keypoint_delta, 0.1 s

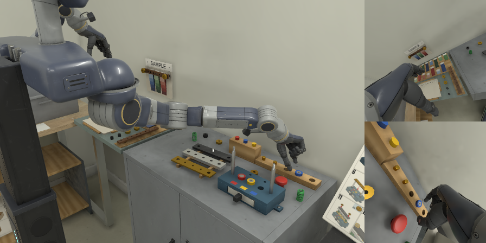R 382 578 931, 31 92 -24, 60 1 80, 27, tips 15 18 124, 15 76 125, 6 44 74, -10 40 66, -21 39 59. L -351 252 1257, 0 100 -1, -54 0 -84, 96, tips 15 12 123, 21 -106 124, 4 -106 125, -13 -107 122, -28 -104 102. Base. Camera 1555, -1 40 92, 100 2 0

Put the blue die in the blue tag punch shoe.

R516511511524493505508493492t501504499i501493499m500500499r500500499l500500500 L500500500 B500500500
